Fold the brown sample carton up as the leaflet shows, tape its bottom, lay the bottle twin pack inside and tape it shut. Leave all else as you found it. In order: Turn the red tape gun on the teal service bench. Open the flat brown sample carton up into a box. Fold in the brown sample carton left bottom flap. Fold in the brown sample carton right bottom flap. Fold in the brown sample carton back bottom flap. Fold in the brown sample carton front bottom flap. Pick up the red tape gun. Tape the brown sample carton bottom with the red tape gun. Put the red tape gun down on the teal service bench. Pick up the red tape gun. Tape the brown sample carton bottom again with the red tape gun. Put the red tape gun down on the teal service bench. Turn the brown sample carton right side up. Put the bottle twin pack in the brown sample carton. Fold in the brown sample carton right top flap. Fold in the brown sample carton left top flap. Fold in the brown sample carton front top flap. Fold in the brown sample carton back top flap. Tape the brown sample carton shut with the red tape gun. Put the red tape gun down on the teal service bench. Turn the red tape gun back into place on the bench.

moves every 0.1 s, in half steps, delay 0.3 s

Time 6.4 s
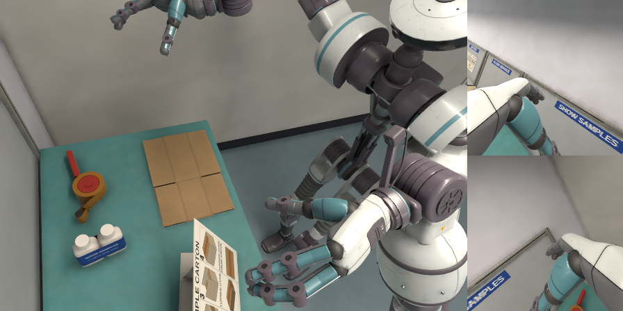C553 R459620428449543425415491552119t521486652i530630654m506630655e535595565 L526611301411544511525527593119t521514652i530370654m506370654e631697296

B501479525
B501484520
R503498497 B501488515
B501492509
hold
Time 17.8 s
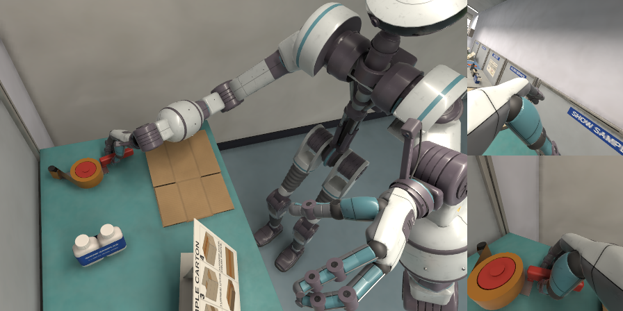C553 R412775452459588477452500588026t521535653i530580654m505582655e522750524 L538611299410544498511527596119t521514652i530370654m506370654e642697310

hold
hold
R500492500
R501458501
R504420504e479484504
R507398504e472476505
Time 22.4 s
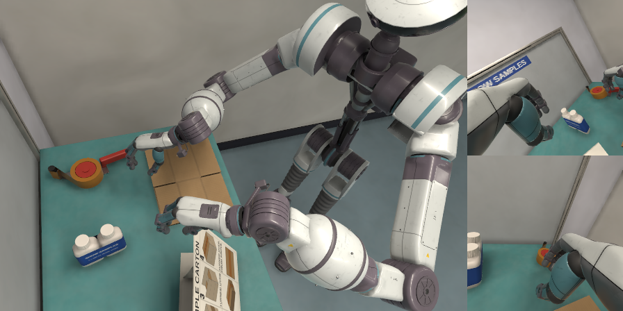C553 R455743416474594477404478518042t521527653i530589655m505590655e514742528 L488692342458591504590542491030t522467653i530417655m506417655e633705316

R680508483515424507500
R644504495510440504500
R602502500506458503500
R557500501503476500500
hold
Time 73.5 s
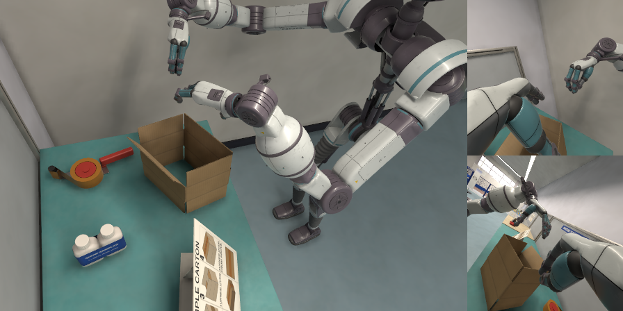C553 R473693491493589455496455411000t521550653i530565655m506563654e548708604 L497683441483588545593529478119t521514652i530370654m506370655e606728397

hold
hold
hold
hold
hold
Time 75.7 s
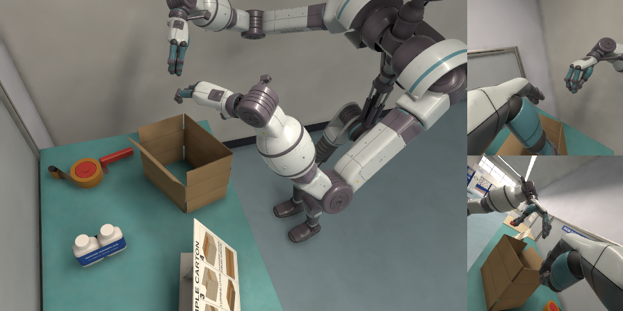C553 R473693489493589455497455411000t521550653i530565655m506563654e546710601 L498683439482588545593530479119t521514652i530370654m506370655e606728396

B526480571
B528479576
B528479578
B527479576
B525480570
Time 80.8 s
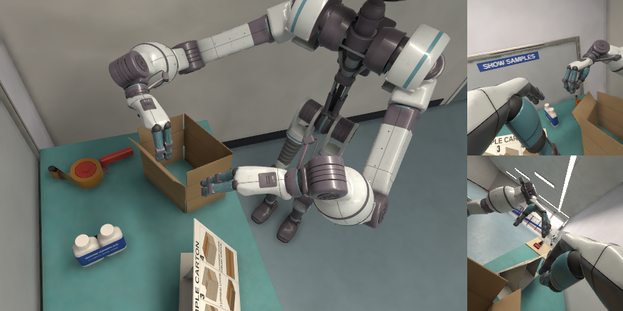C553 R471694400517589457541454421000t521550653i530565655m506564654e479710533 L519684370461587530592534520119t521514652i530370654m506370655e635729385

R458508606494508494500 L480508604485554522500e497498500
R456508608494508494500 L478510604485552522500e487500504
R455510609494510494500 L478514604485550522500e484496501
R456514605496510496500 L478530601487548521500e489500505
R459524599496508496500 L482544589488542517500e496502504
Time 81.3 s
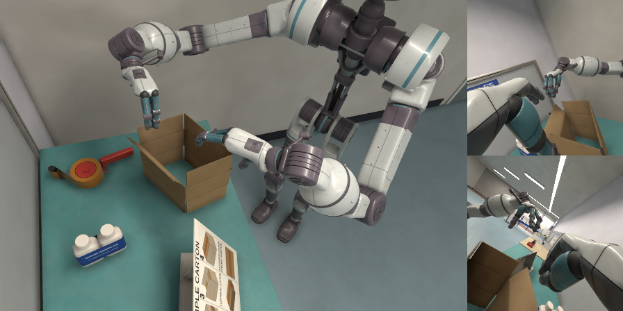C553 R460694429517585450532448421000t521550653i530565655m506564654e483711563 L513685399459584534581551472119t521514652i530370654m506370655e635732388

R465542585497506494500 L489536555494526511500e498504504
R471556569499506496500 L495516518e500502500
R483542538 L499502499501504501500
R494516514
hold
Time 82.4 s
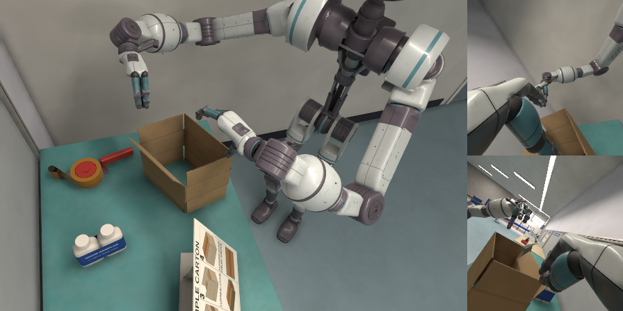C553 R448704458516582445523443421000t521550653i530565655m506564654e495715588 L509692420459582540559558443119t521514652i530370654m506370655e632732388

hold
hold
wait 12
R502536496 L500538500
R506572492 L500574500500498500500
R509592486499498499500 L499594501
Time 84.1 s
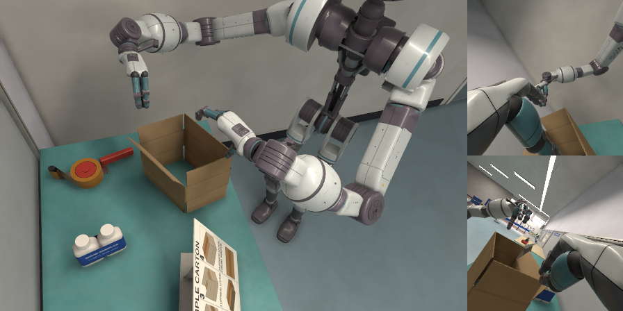C553 R448704458516582445523443421000t521550653i530565655m506564654e495715588 L509692419459582540559558443119t521514652i530370654m506370655e632732389

R512572480 L493576507
R525542471 L477546522
R539518463e504506496 L461518537499500499500e482490501
R545506460e500502497 L454508544496500496500e475468480
R543514462e503508492 L454516544492500491500e475454465
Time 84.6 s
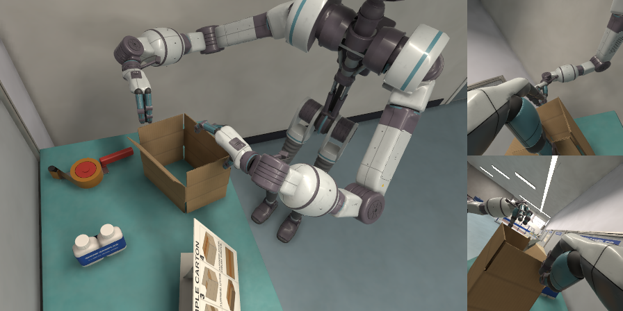C553 R451720454517582445523442422000t521550653i530565655m506563654e500724585 L508709420458582540559558444119t521514652i530370654m506370655e638739394

R539522466e507516490 L456534541485498484500t500497501e470446460
R530522471500500500500t500502499e507516490 L459538536478498477500
R522522477 L465542530475500474500t502494502
R517522481i500501500 L470540529474500472500
R515518486 L475538523474500472500t501491503
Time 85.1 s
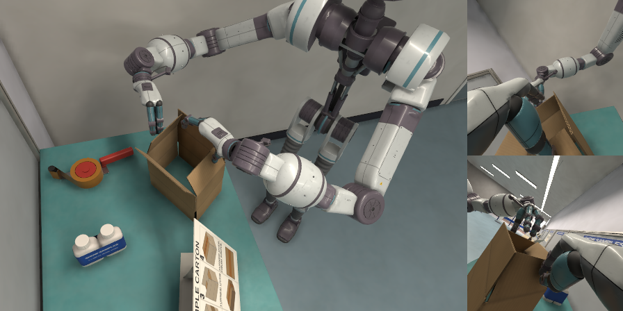C553 R461723445516582445524443422000t521549653i530563654m506563654e501726584 L497715431466589532565546439119t520518650i530370654m506370655e631730388

R512512489 L480536519475500474500t501490503
R504494490499504499500t501502499i501501501 L487536512479500478500t501490503
R499474490499506499500i501502501 L488538511483500483500t500489503m499497499
R486438488496512498500 L490538507490500490500t500487504
R473410487493516498500 L493538504497500497500t500485504m499497499
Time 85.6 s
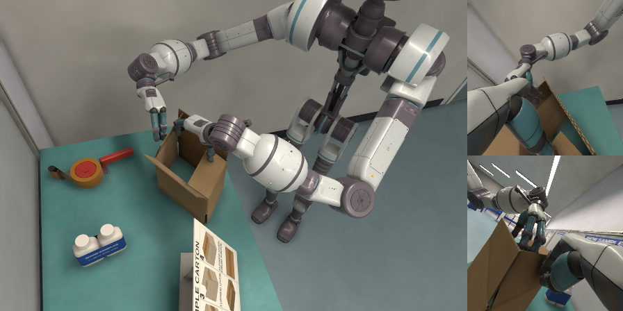C553 R464726442516582445523442422000t520548653i529561653m506563654e502728582 L492725435491599509572513432119t522519650i530370654m506372655e616717385

R461410476493518498500 L497536500501502501500t500484504m500499500
R453428459493518498500 L499528499t500489503m500501500
R444456435493516498500t501507498i500497499m500498499 L499514499504500504500t499495501
R438484418494516500500t503519493i499489495m500494497 Lt499499500
R434498408494516500500t503522491i499486494m500493497 Lt499500499
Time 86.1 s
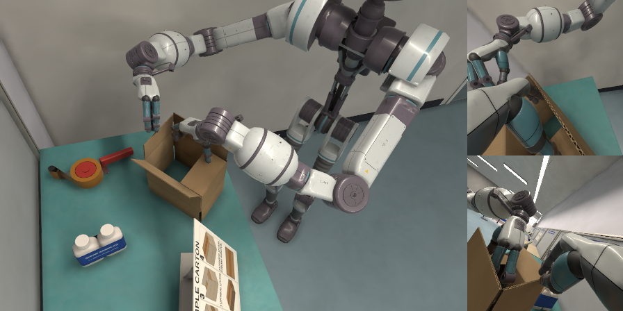C553 R458710437510580440513439422000t520549652i530564654m506563654e497724581 L491732436500600500573500431119t522509653i530370654m505369654e610713386

R439498412494514500500t502513495i499492496m500497498 L500502497
R460498444496510501500t501504498i499497499m501500500
R485500478t500497501i500502501m500502501
R497500500t500498500
Lt498498500
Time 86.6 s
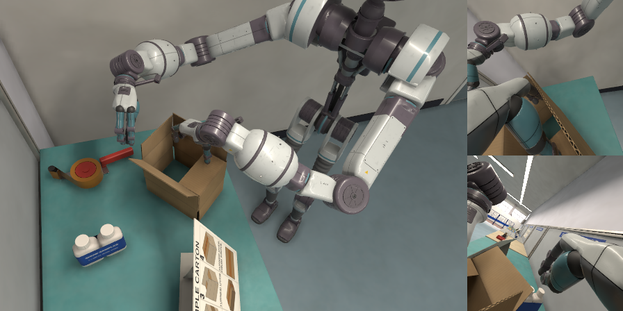C553 R442706417504577436503436423000t520552651i531563654m505562653e490723562 L491733436499600501573501432119t523509652i530370654m505370654e611714386

L500502500
Rt502511496i499492497m501497498 Lt500498501
R497504497t503523491i499484493m501493496
R497504497t504525489i499483492m501492496
Rt503516494i498489495m500495498 Lt499499500
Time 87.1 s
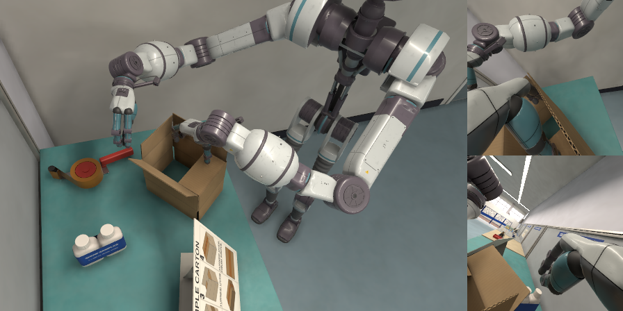C553 R441705416502576435502435424000t520550651i531565655m506563654e489723560 L491732436499600501573502432119t522509652i530370654m505370654e611714386

Rt501507497i495497498m500497499
Rt500498500i495503501m500499500 Lt499500500
Rt500493502i498504502m500501501
Ri500503502
Rt501494501i501503501m499501500
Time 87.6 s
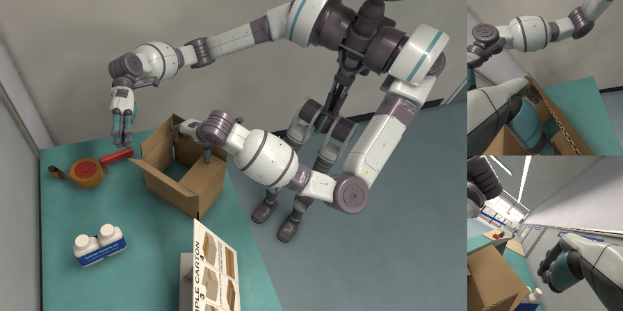C553 R441706416502576435502435424000t519556649i532562653m506563654e489723559 L491732436499600501573502432119t522509652i530370654m505370654e611714386

Rm500501500
Rt501505498i500495498m500498499
Rt503519494i498487495m501494497
Rt504529489i497481491m501491495 Lt500499500
Rt503522491i498485493m501493496
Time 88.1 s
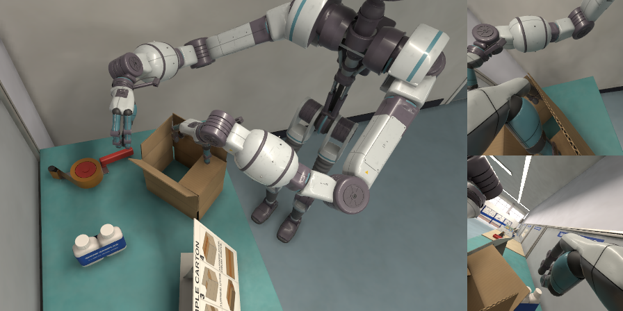C553 R441706416502576435502435424000t519549651i532565655m505564654e489723559 L491732436498600501573502432119t522509652i530370654m505370654e611714386

Rt502513495i497491496m500496498
Rt501503498i496499499m500497499
Rt501496501i497503501m500499500
Rt501492502i500504502m500501501
Rt501493502
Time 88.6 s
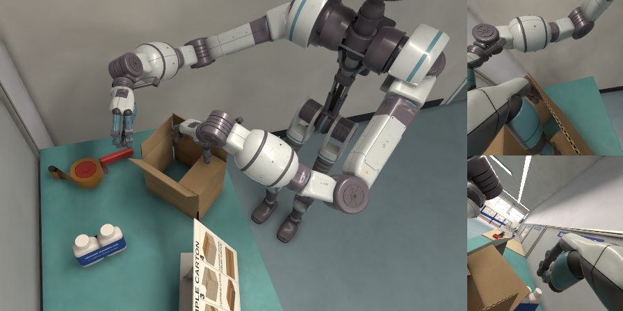C553 R441706415502576435502435424000t519557649i533560653m505563654e489723559 L491732436499600501573502432119t522509652i530370654m505370654e611714386

L503502500501506501500
Rt501501500i499498499m500499499 L504502502501514501500
Rt502515495i498489495m501495497 L506502503501520501500
Rt504526489i498482491m501492495 L506502503503520500500
Rt504525489m501492496 L506502503503520500500
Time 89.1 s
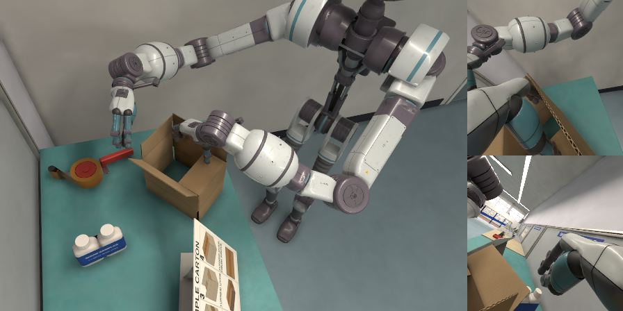C553 R441706416502576435502435424000t519549651i532565655m505564655e489724559 L491732437498600501571502430119t522509652i530370653m505370654e611714386

R500500503t503515493i496492496m501495497 L507502504501522501500t498500500
R502496534503496500500t501503499i496501501m501497499 L507502504501522501500
R505488572503492500500t500496501i496505502m501499500e501478559 L506500503503520503500t497499500
R507482598504488502500t499489504i499506503m500501501 L507488496510508507500
R510484604506486500500t500489503m500501501 L507472487519492515500
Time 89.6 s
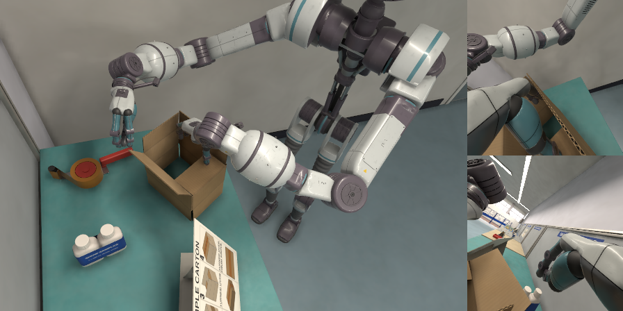C553 R441706416502576436502436424000t520561647i535557652m505563653e489723559 L493732437499600501558502418119t523509652i530370653m505370654e609713387

R516490601507486499500t500489503i501504502 L508462479526482519500
R520496597507484499500t499490502i501504502m500502501 L508458473528480521500
R526506594508482500500i501505502 L508458473528480521500
R530514593508480500500 L508458473528480521500
R524514566507484499500t501507498i499494497m500497498 L509460463528484523500t501500500
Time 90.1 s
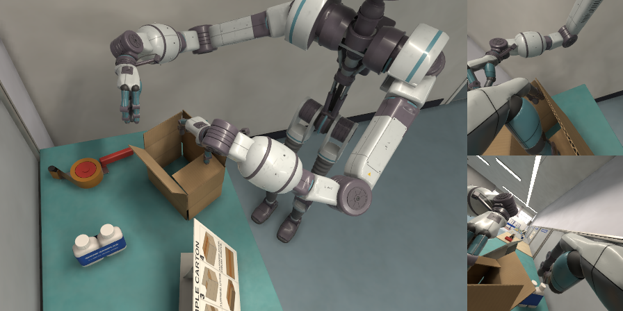C553 R444702441507579439511439422000t519557648i533562655m505563654e492718577 L494726435488598514559518421118t521508652i530370654m505370654e614716386

R509506530t503520493i498486493m501493496 L514460448526492525500t501500500
Rt505528489i497481490m501490495 L516470430526496525500t501504500
Rt504519492i498489494m501493496 L513482418525500523500t500505500
Rt504510496i502493497m501495498 L511502413522500520500t500504499
Rt505503499i505497500m501497499 L508512412519500517500t500502500
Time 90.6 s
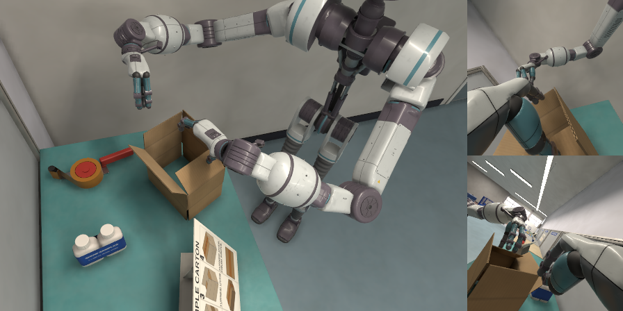C553 R450704457514581444520442421000t518555649i533560653m505564654e497718588 L495715427467589533561546436118t521508652i530370654m505370654e627726387

Rt501495501i499504502m501500500 L504512438514500512500
Rt500492502i499505502m500501500 L502506473
hold
hold
Rt502507498i499495498m501497499
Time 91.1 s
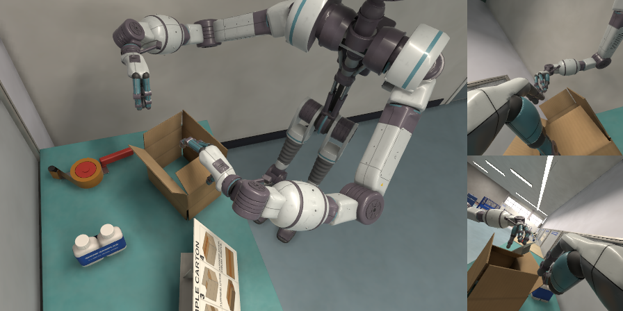C553 R450704456514582444520443421000t518554649i533562654m504565655e496717587 L497715408455576547553565445119t521513652i530370654m505370654e633733390

Rt504520493i498486494m501493497
Rt505527489i497481491m502490495
R503500500t503519492i498487494m501493496 L500500497
Rt503511496i502491497m501496498
R501498501t503503498i504495498m500498499
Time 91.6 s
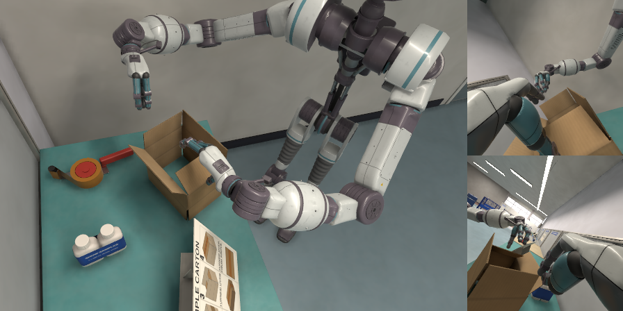C553 R449704456514582444520443421000t519555649i532561654m505563654e496717587 L497715408455577546553564445119t521514652i530370654m505370654e633733390

Rt501495501i499503501m500501500
R500500500t500493502i499505502m500501501
R503516497t500494502 L497508500e503498497
R509548492 L489528500
R515576486500502500500t502507498i499494497m501497498e525532503 L483544500500502500500
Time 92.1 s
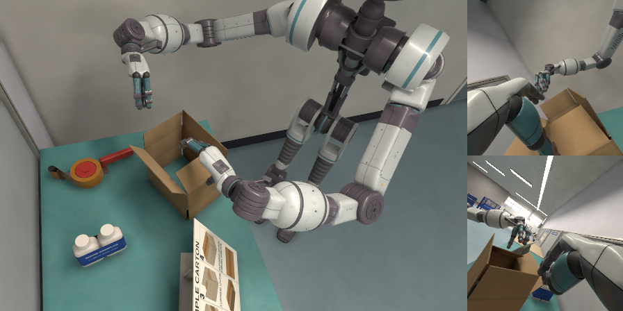C553 R450704457514582444520443421000t518554649i533563654m504564654e496717588 L497715408455577546553564445119t521514652i530370654m505370654e633733390

R519584482500504500500t504520493i498485493m501493496 L479548501500504500500
R525566477t505527488i497481490m501490494 L483536500
R533536465t503520491i498487494m501493496 L492520500
R542516457t503511495i501492497m501496498
R542514454t503503499i503496499m501498500
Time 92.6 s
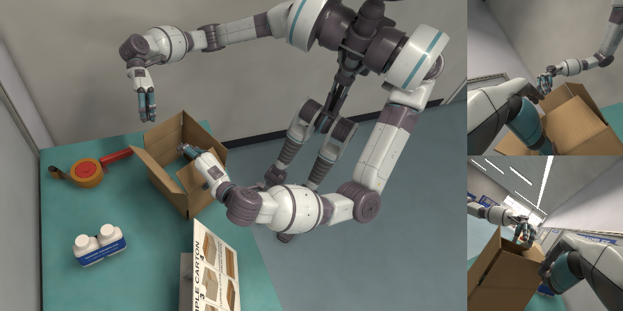C553 R453719454514582444518443420000t519555649i533561654m505563654e501723588 L493723408456576547552564444119t521514652i530370654m505370654e631734392

R542526457t501496501i499504501m500500501
R536538460t500493502i499506503m500501501
R531540468m500501500 Lt501497501
R517526481i501505502 Lt501496501
Lt501495502
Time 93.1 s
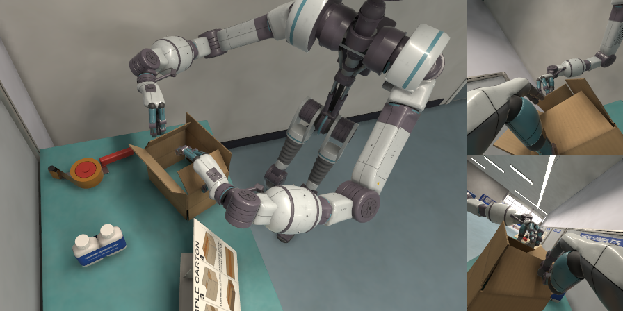C553 R463724443513582444519443420000t518554649i532560653m505564655e503728584 L493725408456577547553564444119t521516651i530370654m505370654e630734392

R500502497t502508497i500497498m501497498
Rt503520492i499490494m501493496 Lt501495502
Rt504526488i499487492m501491495 L503490503500500500500t501495502
Rt503517493i499492495m501494497 L511464503497500497500t500495502
Rt502505498i497501500m501496498 L517446515494500494500
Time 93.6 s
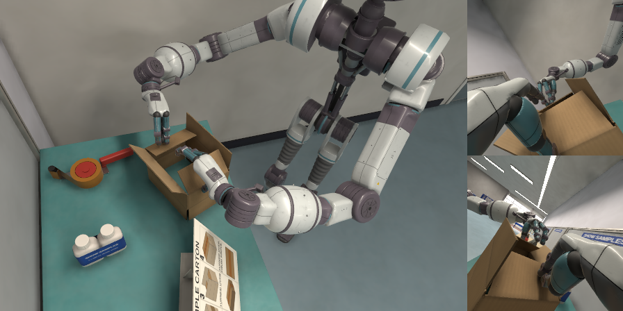C553 R466729440513582444519442420000t518551650i532560654m505564654e505731583 L493725408456577546553564444119t522516651i530370654m505370654e630734392

Rt500496502i498507504m501498500 L512452536490500493500t500499500
Rt500489503i499509504m500501501 L506474555490500490500t500502499
Rt500490503 L501480565490500490500
Ri501506502 L498486565489500488500t499502500
L497500561485500487500
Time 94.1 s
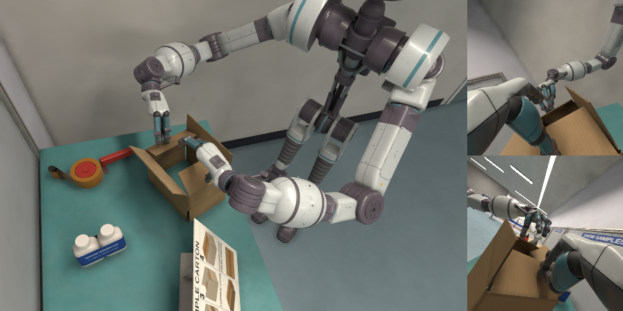C553 R466728440514582444519442420000t518558648i533559653m505564654e504731583 L496716413460581542556558441119t522511652i530370654m505370654e631731389

Rt501507498i499494498m500497498 L494518555481502483500
Rt503520493i498486494m501493496 L490528545477502478500
Rt505527488i496480490m501490495 L485534534477500475500
Rt503519492i497487493m501493496 L484538524475500474500t502498501
Rt503510496i500493497m501495498 L484538518474500475500t503497501e456452489
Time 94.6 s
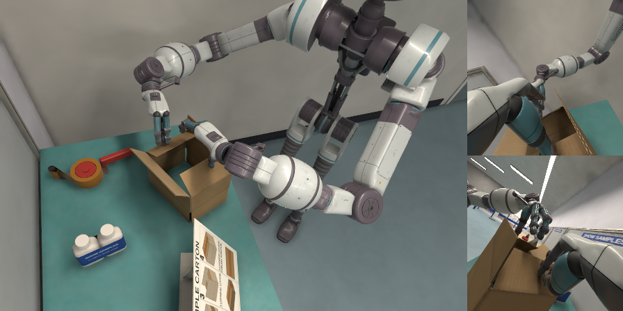C553 R466728440514582444519442420000t519553649i533563655m505564654e504731582 L496717428471591530562542433119t520516651i530370654m505370654e628726386

R497500500t503503499i502497499m501498499 L484536515474500475500
R496484498499504501500t501495502i499504502m500500501 L488534511478500480500
R487450495497510500500t500493502i499506502m500501501 L494530508486500488500t501496501
R478416494494516500500e474468508 L499528501493500496500t501495502
R475400491493518498500i500502501 L500530500497500497500t501494502
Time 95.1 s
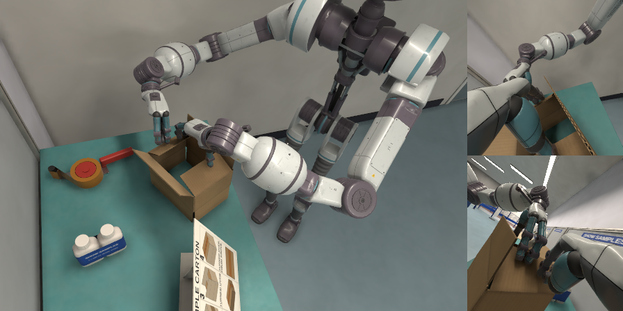C553 R466728440513582444518443420000t519556649i534561654m505564654e504731582 L493727432494600507568510427119t522517651i530370653m505369654e616714384

R468414481493516498500t501507498i499494498m501497498 L500530500i500501500m501501501
R453440456494514500500t503520493i498485494m501493496 L497522500500500497500
R441472435494514500500t504527488i497480490m501490494 L497518500
R434490422494514500500t503519492i498487494m501493497 Li500497499
R433498418496512501500t503511495i502491496m501496498 Li500495498
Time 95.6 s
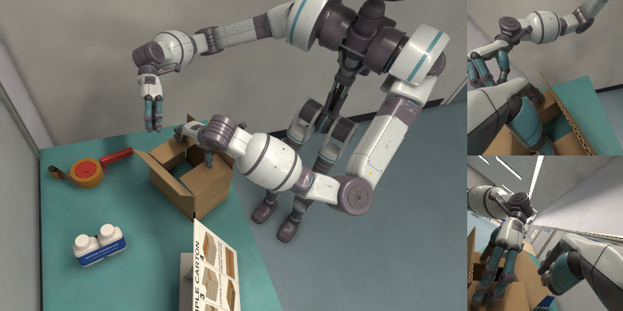C553 R459708436506579439508439421000t519553650i533563654m505564654e499724583 L493731433497600502568503427119t521514652i530372654m506369654e613713384

R431498416496512501500t504503498i504496498m501498499
R441498429496512501500t501495501i498504502m500499500 Li500496499
R467500460t500492502i499506502m500501500 Lm499501501
R489502488i500504502
Rm500501500
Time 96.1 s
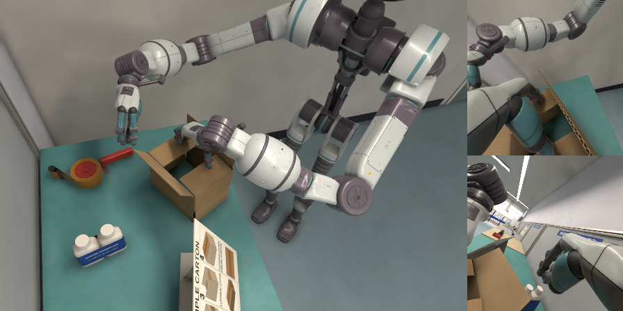C553 R442706416500577436499436423000t519556648i534560653m505564654e490723564 L493732433498600502568503427119t522513652i530374655m507370654e612713384

Rt502508498i499494498m500497499
Rt504521493i498485493m501493497
Rt505528489i497481490m501490495
R497502497t503519492i497487494m501493497
R496502498t504510496i501491496m501496498 Lt502496500
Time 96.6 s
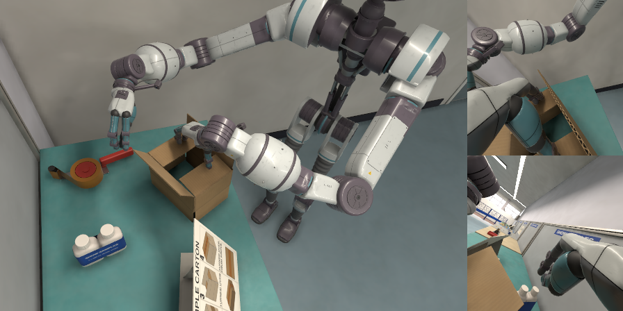C553 R440706414498577436498436423000t519553650i533562655m505564654e489724558 L493732433498600502568503427119t521513652i530370653m506370655e613713384

Rt504503498i505494498m501498499
Rt501495501i499501501m500501500 Lt502495501
Rt500492502i499504502m500502501 Lm499501500
Ri500503501
L499508501500498500500
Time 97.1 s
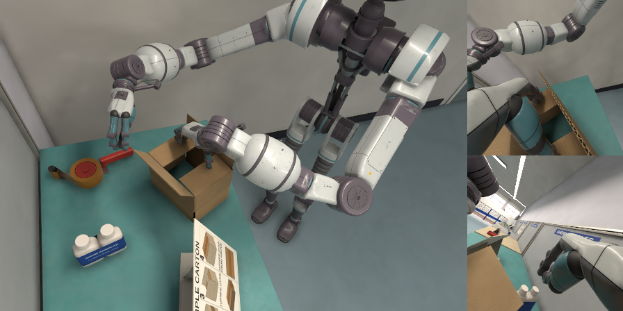C553 R440706413498577436498436423000t519556649i533562654m504564654e489724558 L493732432498600502568503427119t522513651i530370653m506369655e613713384

Rt501504499i500496498m501498499
Rt503517494i498488495m501493497
Rt505528489i497482492m501490495
Rt504521492i498486494m501493496
Rt503511496i497494497m501496498
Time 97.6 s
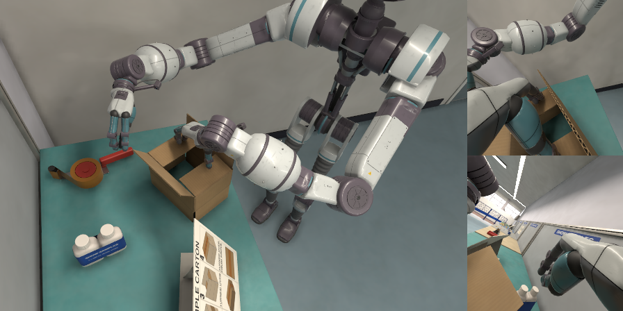C553 R440706413498577436498436423000t519551650i532563654m505564655e489724558 L493732433498600501568503427119t522513651i530370653m506369654e613713384

Rt501499500i496502501m501498499
Rt500492502i497505502m501500500
Rt500489503i499505502m500501500
Rt500490503i501505502
Rm499501501
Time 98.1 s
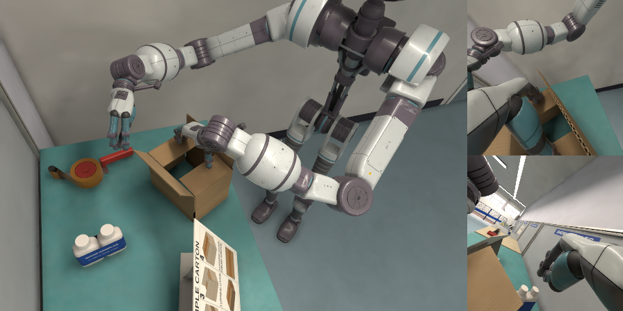C553 R440706413498577436498436423000t519560648i533560653m505564654e489724558 L493732433498600502568503427119t522512651i530370653m506369654e613713384

R502506496t500490502
R517522481501496499500 Lm499502500
R536538468503492500500t500503499i499497499m500498499
R547538477503492500500t503517495i498489495m501494497 Lm499502501
R548526501t505527489i497482491m502491494
R549514528501498499500t504522491i498486493m502492496
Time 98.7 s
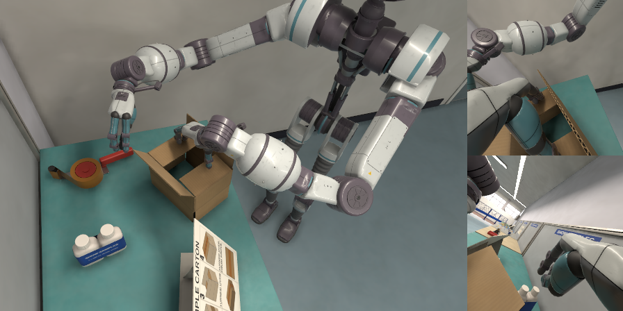C553 R441707412498577436498436423000t518549650i533565655m504565655e490724557 L493732433498600501568503427119t522512652i530370653m506369654e613713384

R550506547503498500500t502511496i496495498m501495498 Lt501497500m500503501
R550506555t500501500i497502501m500497499
R547508552506496500500t499494502i497505503m500499500
R543518545510488499500t499489503i499506503m500501501
R537522536516478499500i500505502
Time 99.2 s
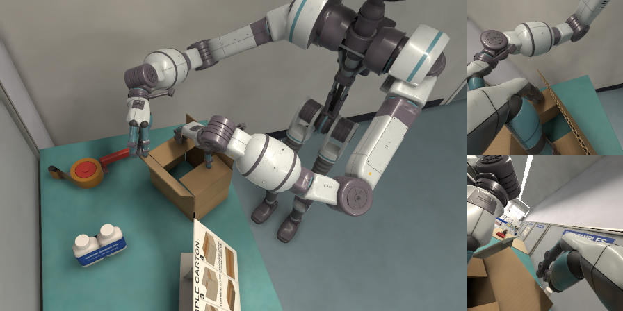C553 R454713414501578438502438422000t520561647i535556652m505564654e493727564 L493732433498600502568503427119t522512652i530370653m505369655e613713384

R529530528520472501500i501505501
R522530520520470503500t500491502m500502500
R517536515518468502500m500501500
R514540512517466503500 L500506497m500503500
R507542504514464503500t501510497i501497499m501496498 L504482490501496499500
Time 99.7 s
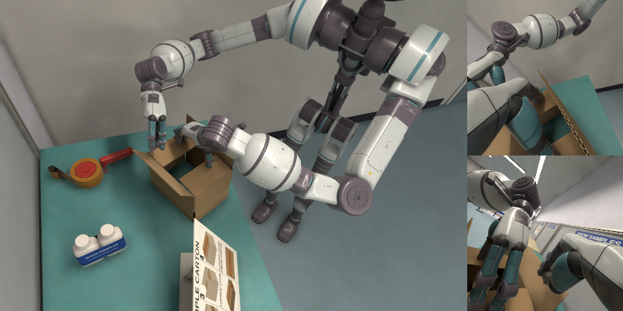C553 R465718426507584446512446417000t518555649i533563655m504564655e494723574 L493732433498600502568503427119t522511651i530370653m506370655e613713384

R501538499511464503500t503522491i500490495m501491495 L509454483501490499500t501497501
R499532493508468503500t504526488i499487493m501490495 L510422482500488500500
R497528491506474503500t503517492i499495496m501493496 L509408486501486501500m500501500
R499534496503484500500t502508497i500504501m501496498 L507416496501486501500t500502501m500498500
R497536500t501500500i500508503m501498500 L504440502501488501500t499504500
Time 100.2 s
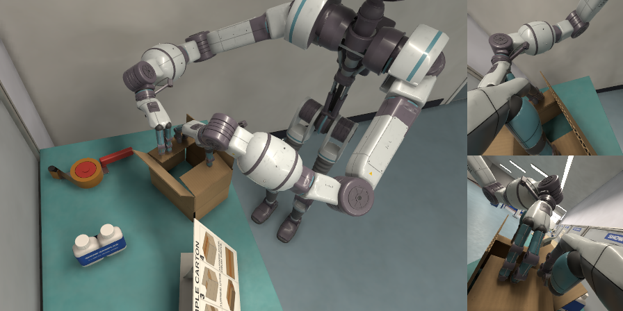C553 R469728429518590461539457418000t517554649i534557653m505564654e490721567 L493727431498600502570503429119t522510651i530370653m506371654e613711383

R499528501t500492502i500510504m501500500 L501470504501492499500t499504500
R497506497t500490503i501509503m501500500 L499486501m500499500
R492464488501494501500i501506502 L500480500500492500500
R482426478501488501500t500499501i499498499m500498499 L504468502499484501500
R480428470500486500500t502513496i498488495m501494497 L514468515501476504500
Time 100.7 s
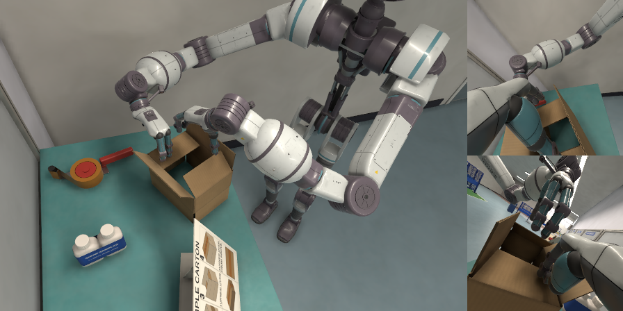C553 R469735428522591465549459423000t518557647i534560654m504565655e489723561 L495710430497600502578504437119t522513652i530370653m506370655e612704380

R484460466501488499500t504526489i497482491m501490495 L523482527504470507500
R488492462501488499500t505525490i495485492 L532496539504466507500
R487500457499488499500t504520492i495491495 L534496545504466510500
R487508460499488499500t504516493i496493496m502491495 L537500548503464511500
R488512462499490501500t503512494i496494497m502492496 L537504548504464513500
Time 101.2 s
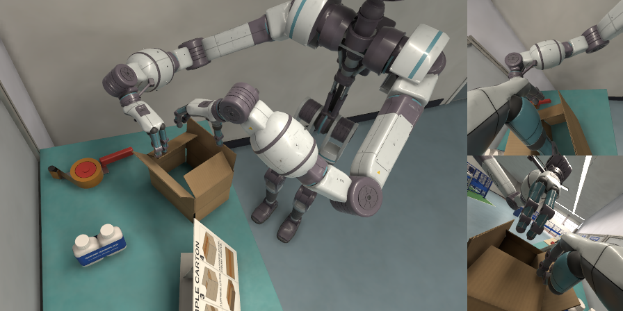C553 R465723423525591468555459427000t519559647i536556652m505563654e484719549 L497704433495600503587506451119t522514652i530370653m506370655e614704378

R490514466499492501500t502505498i496498499m502495497 L536506546502466514500e524534511
R492520474500492500500t500498501i497501501m502497499 L533514543502468517500
R496524484t499491503i498504502m501499500 L527520540501470521500
R499530496500496500500t499486504i500505503m501501500 L526530539498472524500
R500530500t498487503 L525532537498474527500
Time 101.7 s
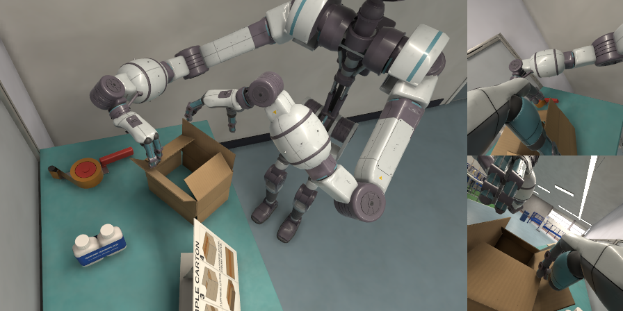C553 R462724413529591469562458434000t520565646i534557652m504562654e483718534 L506704445483599502597517481119t522514652i530370653m506370655e621712379

R500530500t498487504i501505502 L523534539498474527500
R500534500501498501500t497487503i502506501m500501501 L522534537498474527500
R500534500i502506502e503504503 L522534537495474527500
R500534500t496487503i503507502e503504503 L520536536495474527500
R500534500500498500500t496487503e504506502 L519534534497474525500
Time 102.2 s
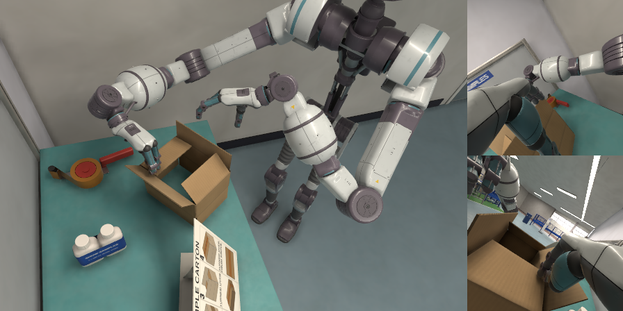C553 R461730412530590470564457436000t520562646i533559654m505563654e484719530 L512710454462592496592538505119t522514652i530370653m506370655e629729388

R501528501 L512522524498484516500
hold
Rm499502503
L494504494499500499500
Ri502507503
